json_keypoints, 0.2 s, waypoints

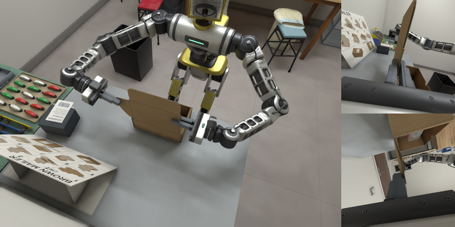R 544 -160 984, -8 95 -31, -100 -8 1, 0. L 513 82 981, 8 -100 0, -100 -8 3, 6. Base. Camera 898 233 1630, -51 -23 -83, -44 90 2
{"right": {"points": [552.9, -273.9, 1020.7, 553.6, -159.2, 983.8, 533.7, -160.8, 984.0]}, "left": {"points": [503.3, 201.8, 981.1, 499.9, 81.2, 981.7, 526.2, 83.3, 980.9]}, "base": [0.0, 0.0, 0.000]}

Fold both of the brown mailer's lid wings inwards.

{"right": {"points": [517.1, -258.9, 1021.0, 517.1, -144.4, 983.8, 497.2, -146.0, 984.1]}, "left": {"points": [503.5, 202.3, 981.1, 503.9, 81.8, 981.6, 524.2, 83.6, 981.0]}, "base": [-0.2, 0.0, 0.000]}
